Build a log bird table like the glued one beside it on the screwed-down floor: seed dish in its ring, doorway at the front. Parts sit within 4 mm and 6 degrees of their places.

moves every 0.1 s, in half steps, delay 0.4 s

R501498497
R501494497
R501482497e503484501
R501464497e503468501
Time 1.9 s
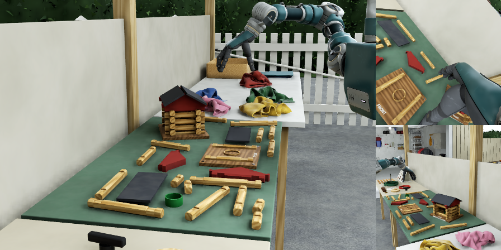C513 R543549681500600500401500485096t515488623i521606624m504606625r487607622l472604602e637505729

R503448497e503458501
R503446497e501460502
R502448499e503458501
R501454497e501458502
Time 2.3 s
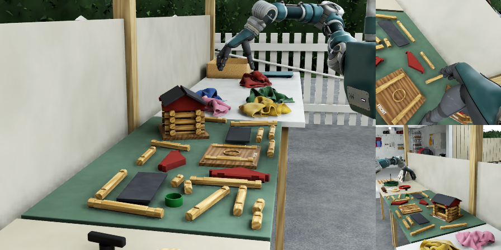C513 R543546681501600500401501485096t515488623i521606624m504606625r487607622l472604602e637501729

R501458497e501458502
R501466497e501460502
R501480497e503472501
Re503490501
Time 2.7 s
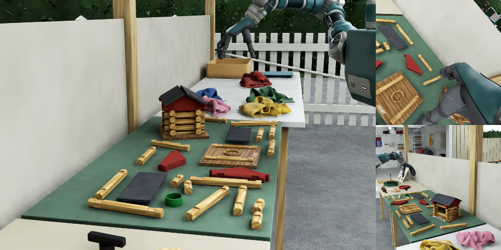C513 R543535681501600500401501486096t515488623i521606624m504606625r487607622l472604602e637492729

hold
hold
hold
hold
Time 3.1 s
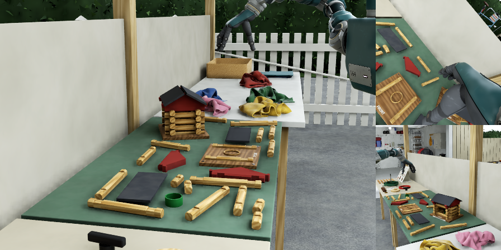C513 R543531681501600500401501486096t515488623i521606624m504606625r487607622l472604602e637486729

hold
Ri501500500m501500500r500484501l500495502
Ri502500500r500456492l502471507
Ri502500500m502500500r502439465l506443491
Rr503455448l507443463
Rl504470455
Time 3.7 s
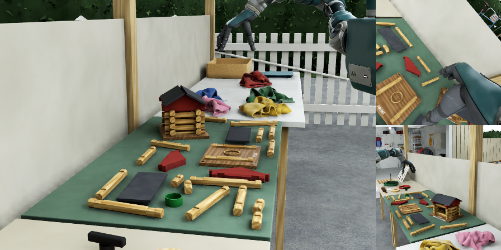C513 R543531681501600500401501485096t515488623i521606624m504606625r487606622l472604602e637486729

Rl500494469
Rl500500490
Rr500500496l501500496
R501498502500502500500
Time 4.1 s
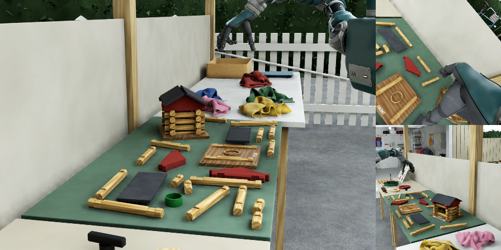C513 R543531681501600500401501486096t515488623i523605624m506606625r490540578l479539581e637486729

R496496517501508502500
R491494541501516502500e511512506
R487490568500526504500e516520508
R486492597500538504500e523524508
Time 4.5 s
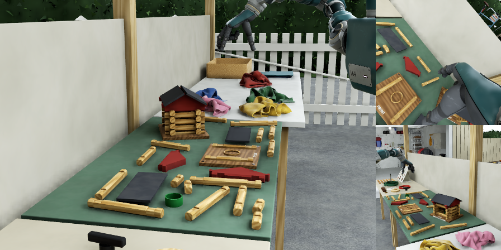C513 R543531681501600500401501486096t515488623i523606624m506606625r490540568l479539561e637486729

R491492623500548506500e529526507
R497496644500556504500e532530508
R507500662498562505500e532534508
R522510677498566505500e534540508
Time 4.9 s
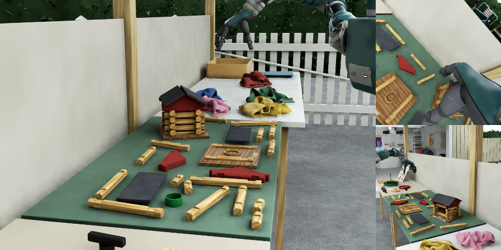C513 R541530692499600500400499499096t515488623i523606624m506606625r490540567l479539560e641489730

R539520685497570503500e534544508
R556534685498574501500e527546508
R568546678498574501500e527552508
R578556665499572498500e518550508
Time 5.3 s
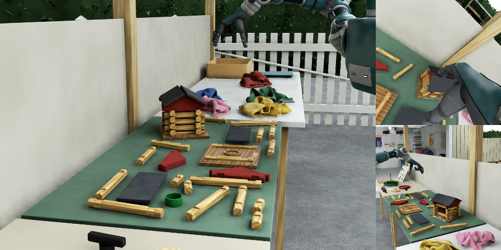C513 R540530722495600499408496538096t515488623i523606624m506606625r490540567l479539560e647496731

R586562648498568496500e516554506
R588566628500564494500e509546505
R584564608500556494500e506542504
R577560585501548493500e502538504
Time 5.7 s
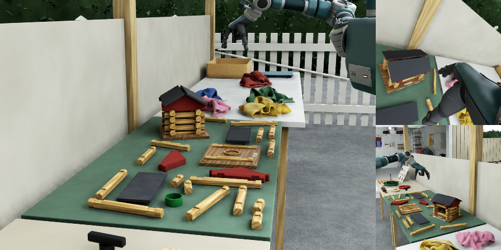C513 R551537759493600499438497578096t515488623i523606624m506606625r490540567l479539560e653506733

R566552564501540493500e503538503
R552540546502532495500e497528503
R534526529501520497500e498514501
R519516514501510497500e493510503
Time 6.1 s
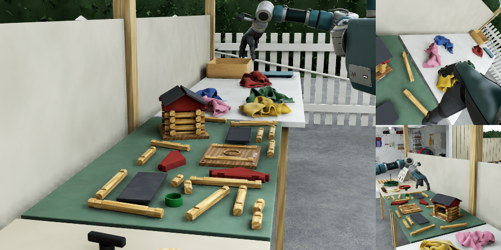C513 R567550784496600499475500597096t515488623i523606624m506606625r490540567l479539560e655514733

R507502501501504497500
hold
hold
R499500498
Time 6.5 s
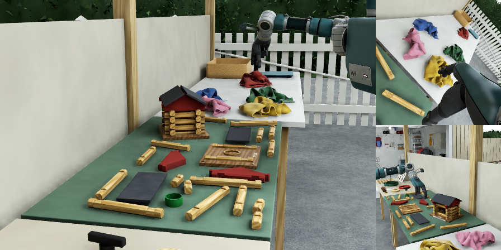C513 R577558793499600500494500600096t515488623i523606624m506606625r490540567l479539560e656519733

R499508498t500504501i500493501m500496500
R499526498t500510501i500487501m500490500
R501552497t500511501i500486501m500488500
R501584497t500513500i501489500m500488500
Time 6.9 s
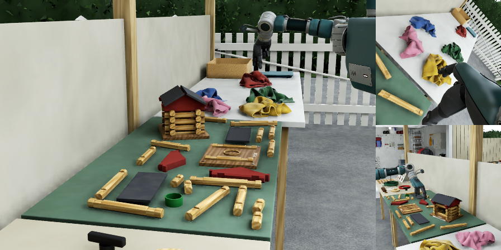C513 R577558793500600500495500600096t515488623i523606624m506606625r490540567l479539560e656519733

R501606497t500512500i501489500m500488500
R500618496t500512500i500489500m500488500
R500620496t500513500i500489500m500488500
R500620496t500511500i500489500m500488500e471514508
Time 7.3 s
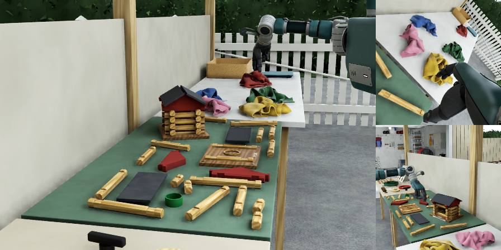C513 R577566793500600500495500600079t515499624i523591626m506595625r490540567l479539560e656519733

R503618497t500510500i500494500m500489500
R501610497t500502500i500496500m500495500
R501594497t500502500m500497500
R501570497i500497500
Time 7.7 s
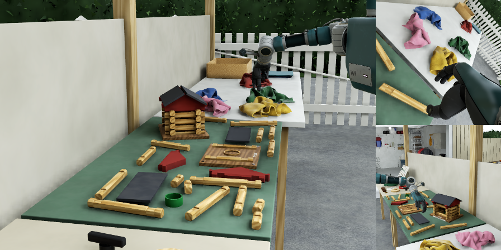C513 R577590793500600500495500600049t515514624i524577626m506580625r490540567l479539560e653520734

R503544497t500510498i499494498m500494498r500501498l500500498
R501518497t500503500i500500499m500499500r500500499l500500499
R501504497i500502500
Rt500497501l500500501
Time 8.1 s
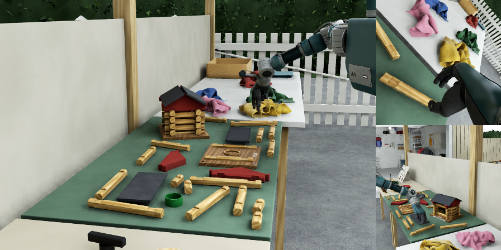C513 R577612793500600500495500600036t515520624i524571626m506572625r490540567l479539560e645522736

Rm500501500
hold
hold
R500496496
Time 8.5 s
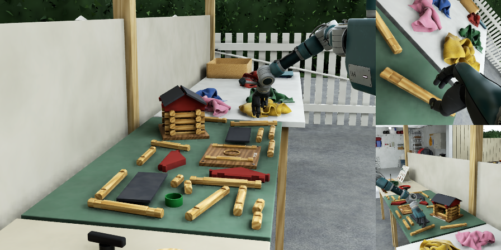C513 R577616793500600500495500600031t515524624i524570625m506570625r490540566l479539559e643523736

R500496494
hold
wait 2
R486500486500498500500
R471500477
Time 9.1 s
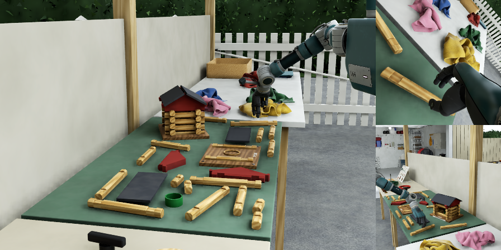C513 R577616793500600500495500600033t515523625i524571625m506570625r490540566l479539560e643522736

R474500480
R490500491
hold
hold
hold
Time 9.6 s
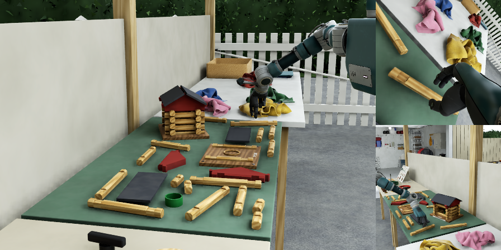C513 R573616790500600500494500600033t515523625i524571625m506570625r490540566l479539560e641523736

hold
R501516497
R501534497
R502544499
R502538499
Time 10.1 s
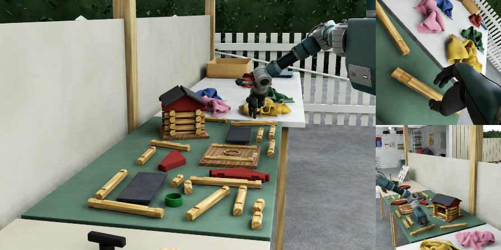C513 R573616790500600500495500600033t515523625i524571625m506570625r490540566l479539560e641523736

R503522497500500500500
hold
R503500497
hold
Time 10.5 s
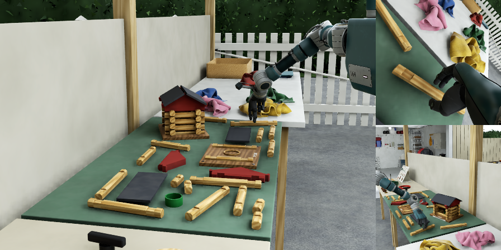C513 R573623790500600500495500600033t515523625i524571625m506570625r490540566l479539560e635523737

Rt500504500i500498500m500498500
Rt500506500i500496500m500495500
Ri500496500
Rt500505500i500496500m500495500
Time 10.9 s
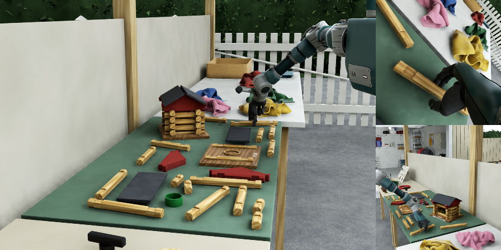C513 R573625790500600500494500600033t515523625i524571625m506571625r490540566l479539560e634524737

Rt500504500i500496500m500495500
Rt500504500i500496500m500495500
Rt500499500i500495500m500500499
R501498497t500506499i500499500m500498499
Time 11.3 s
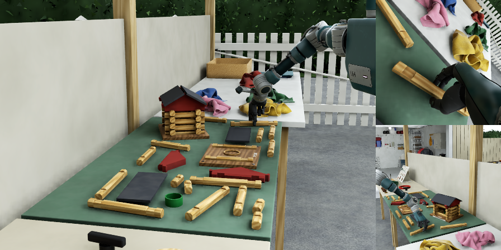C513 R573625790500600500494500600023t515528625i524567625m506566625r490540566l479539560e634524737

Rt501514496i499496499m500495498r500501498l500501498
Rt502522493i499493498m500491497r500500497l501500497
Ri499491497m500490496r500500497l501500497
Rt502520493i499490497m499488496r500500497l501500498
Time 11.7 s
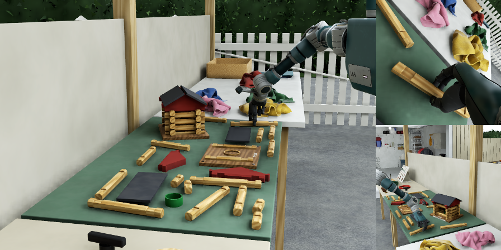C513 R573625790500600500494500600020t515529625i524563626m506564625r490540566l479539560e634524737

R501494497r500500497l501500498
R501480497r500500497l500500498
R499466492r500500497l500500498
R486460462500496500500
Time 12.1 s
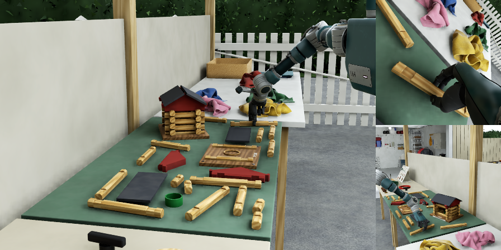C513 R573625790500600500494500600017t515532624i524564626m507564625r490540563l479539557e634524737

R472462429500490500500r500501498l500501498
R462472399500480500500
R456482384498472501500e509500501
R451490377498466501500m500489495r499501498l500501499e500502500
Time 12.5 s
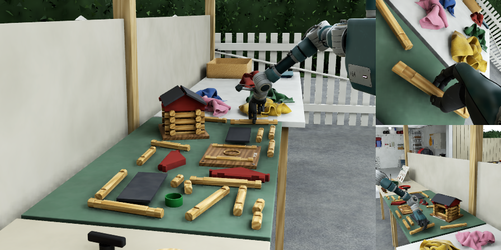C513 R572621789500600500494500600017t516532624i524563626m506563626r491540559l479539554e638523736

R450492376500462500500e490502502
R452494375499458498500e485500500
R453496377497456499500r500502499l500501499e478504500
R453496377498454501500e473504503
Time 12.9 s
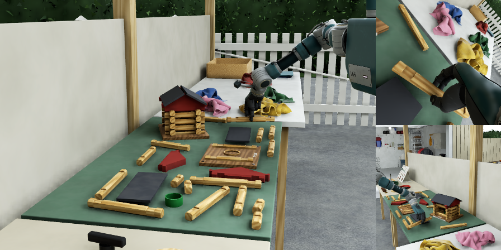C513 R564615769500600500479500598017t516532624i524563626m506563626r491541558l479540552e641522736

R453494377498452501500e466504501
R453494377500452500500e459504500
R453494379500452500500
R453496379500454500500
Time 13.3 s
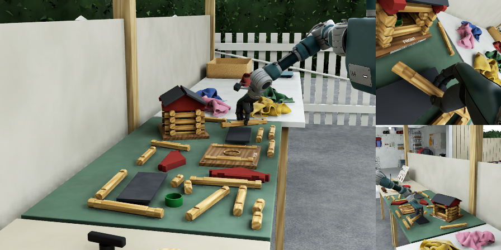C513 R555614744500600500452500588017t516531624i524563626m507563625r490543556l478542551e637523736

R453494379498454501500
R453494377498456501500
R453494377498456501500
R453496377500460500500
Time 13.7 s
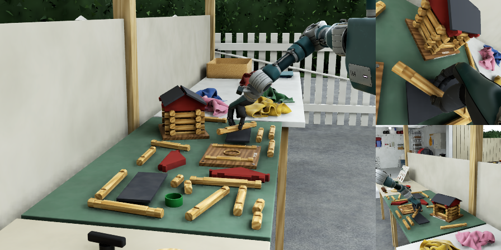C513 R545613719500600501425499566017t516531624i524563626m507563625r490543556l478542551e627523736

R453498379500464500500
R457502386500470500500e406508468
R462508399498476501500
R474514428498486501500
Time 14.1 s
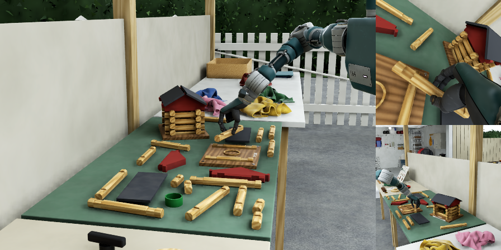C513 R535612695500600500408500540017t516532624i524563626m507563625r490543556l478542551e612525734

R489522457
R497514482500498500500
hold
hold
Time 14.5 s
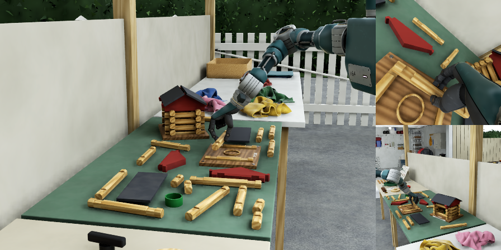C513 R526613673500600500402500521017t516532624i524563626m507563625r490543556l478542551e594527727

R502498499
hold
hold
R502500499
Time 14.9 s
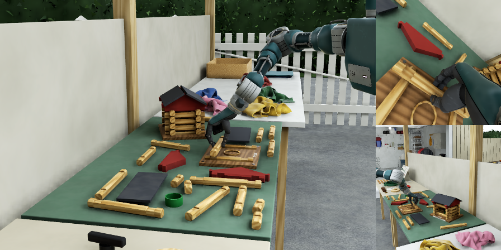C513 R525616669500600500402500520017t516532624i524563626m507563625r490543556l478542551e592528726

R504500500
hold
hold
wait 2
R498500501503500503500
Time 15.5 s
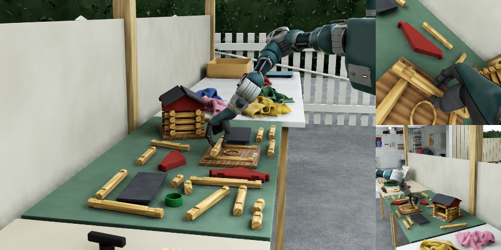C513 R526616670500600500402500520017t516532624i524563626m507563625r490543556l478542551e592528726

R497502503504498505500
R495506504504498505500
R498508505503498503500
R499510503
R500510500
R501510497
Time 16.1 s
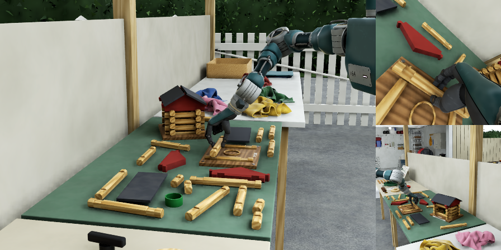C513 R525617670498600502402498519017t516532624i524563626m507563625r490543556l478542551e592529726

R502508499
R502504499
hold
hold
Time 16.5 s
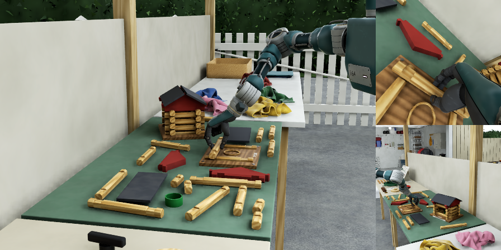C513 R524619671497600503402497518017t516532624i524563626m507563625r490543556l478542551e591530725

R504502498t501515495i498492497m499491496
Rt500505499i499497499m500497499
Rt500499500i500501500m500501500
R504496498t500499500i501502500m500502500
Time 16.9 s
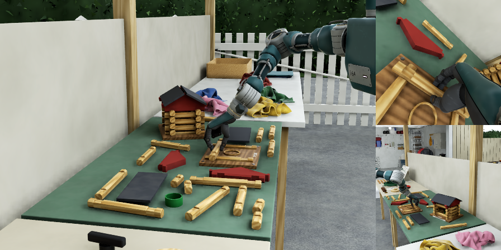C513 R524620671497600503402497518017t516531624i524563626m507563625r490543556l478542551e591530725

Rt500499500i501502500m500502500
Rt500498500i500502500m500502500
Rt500495500i500505500m500505500r500499501l500499501
R501494497t500494500m500505500r500499502l500500503
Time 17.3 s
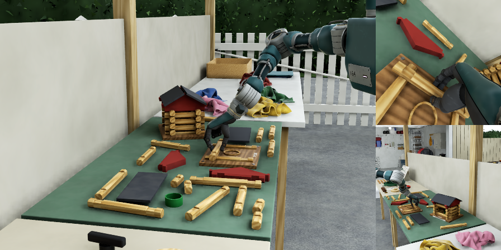C513 R524620671497600503402497518020t516529625i524565625m506565626r490543556l478542551e591530725

R501482497i500503500r500498506l500499504
R501468491501498502500r500499504l501498506
R503462462500492500500r500499507
R504464427500480500500i499500500l500500502e472490484
